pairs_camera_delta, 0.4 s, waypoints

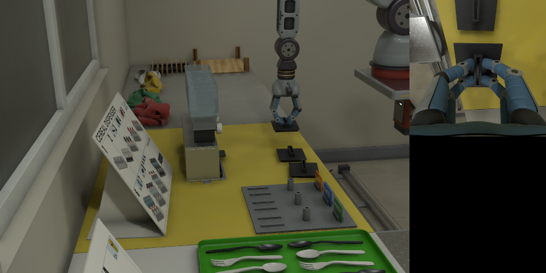R 279 -57 1844, 3 94 33, -100 4 -2, 10, tips 19 -12 146, 18 14 146, -18 12 146, -18 -13 146. Base. Camera 649, -4 -94 -33

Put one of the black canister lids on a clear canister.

position x=-65 y=-124 z=-44 rotation rx=+0.0 ry=-0.1 rz=-0.5 grip=-10 thumb thumb_x=+0 thumb_y=+13 thumb_z=-6 index index_x=+0 index_y=-18 index_z=-8 middle middle_x=+0 middle_y=-19 middle_z=-9 ring ring_x=+0 ring_y=+18 ring_z=-8 | base forward=+0 left=+0 turn_left=+0.0
